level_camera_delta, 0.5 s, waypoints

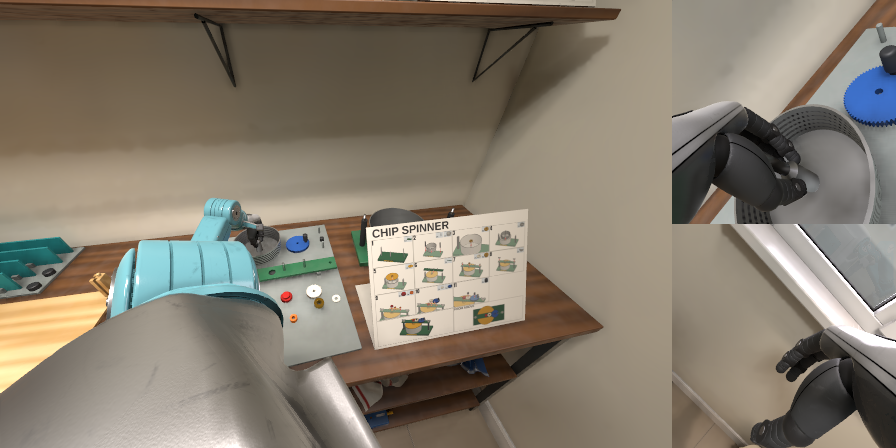R 518 294 -237, 0 100 0, 96 0 29, 60, tips 15 9 125, 24 84 126, 6 84 125. L -273 519 579, 0 100 1, 0 1 -100, 14, tips 15 -29 124, 24 -59 126, 6 -58 125. Base. Head 58 38. Camera 577, 0 61 79, 100 0 0

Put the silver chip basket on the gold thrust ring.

R500500500500500500499t500500500i500500500m500500500 L503481501500502500486t502482495i498511496m499507497 B500500500 E499500
